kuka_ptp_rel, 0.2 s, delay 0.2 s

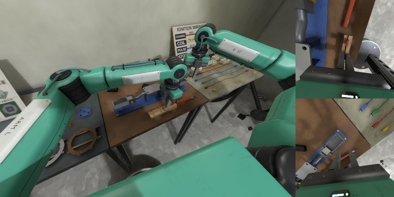R joints 105 71 -90 108 -81 102 -117, 515 -421 950, 0 0 -100, -43 -90 0, 28. L joints 93 -14 -86 84 92 -93 17, 423 -239 874, 1 0 -100, -99 -14 -1, 5. Torso joints 481. Head -19 46. Camera 131 -29 1273, 66 -22 -72, -32 -95 0

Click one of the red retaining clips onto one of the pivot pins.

L: PTP_REL {A1 0.92, A2 -0.01, A3 1.10, A4 -0.20, A5 0.77, A6 -0.97, A7 -0.08}
L: GRIP(0.0)
